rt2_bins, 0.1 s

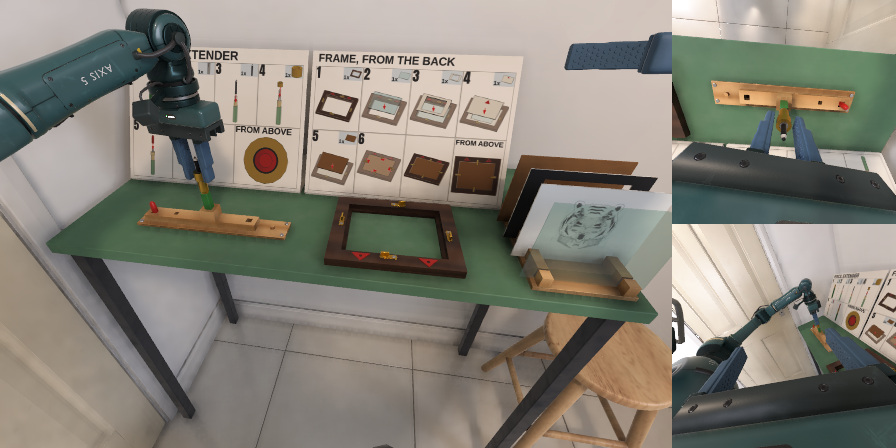R 402 -157 342, 10 99 -7, 98 -11 -18, 110. L 575 319 115, -1 0 -100, 17 99 0, 27. Base. Camera 115 12 387, 78 11 -61, 14 -99 0

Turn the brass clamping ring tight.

0 128 128 128 128 128 128 0 128 128 129 128 128 149 177 128 128 128
